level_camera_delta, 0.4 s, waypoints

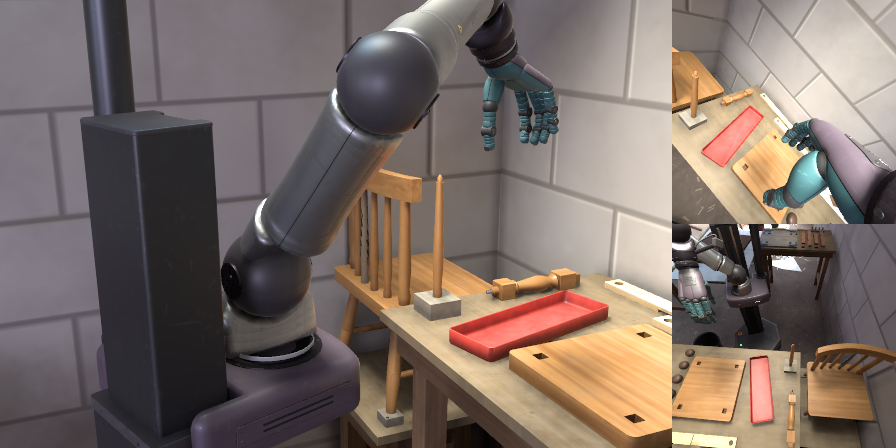R 260 192 1151, 0 100 0, 78 0 63, 76, tips 15 1 124, 21 91 126, 4 93 125, -12 93 122, -28 96 107. Base. Camera 595, 0 27 96, 100 1 0

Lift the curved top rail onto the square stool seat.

R424512599500505500470t500520500i500488500m500490500r500487500l501487502
